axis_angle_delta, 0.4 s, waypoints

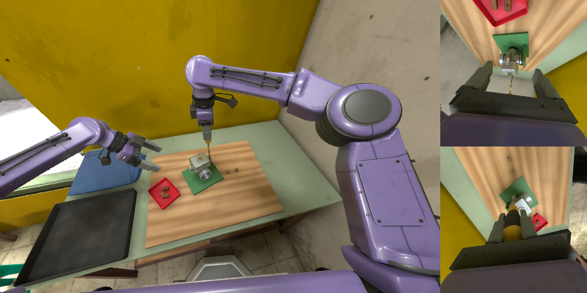R 532 16 275, 1 0 -100, -100 -3 -1, 30. L 487 211 199, 9 -64 -77, 99 14 0, 85. Base. Camera 129 -5 641, 67 -4 -74, -7 -100 0

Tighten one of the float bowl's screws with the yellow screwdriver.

right position: 0.2 0.0 -0.2; rotation: 0.00 0.01 -1.00 62.1; gripper: 0.0
left position: 0.1 0.0 0.0
base: 0.0 0.0 0.0
